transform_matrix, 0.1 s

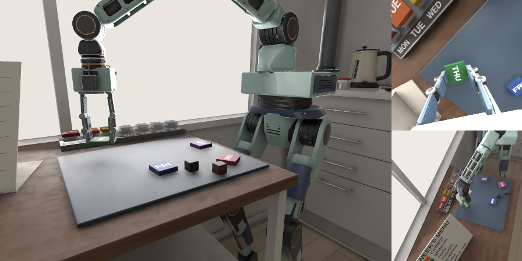R 628 -180 70, 0 0 -100, -79 62 0, 50. Base. Camera 868 475 235, -66 -72 -23, -74 68 0
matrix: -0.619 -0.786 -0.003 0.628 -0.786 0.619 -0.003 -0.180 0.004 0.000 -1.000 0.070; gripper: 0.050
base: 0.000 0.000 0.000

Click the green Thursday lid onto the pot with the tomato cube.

matrix: -0.339 -0.941 -0.010 0.604 -0.941 0.339 0.002 -0.206 0.002 0.010 -1.000 0.088; gripper: 0.040
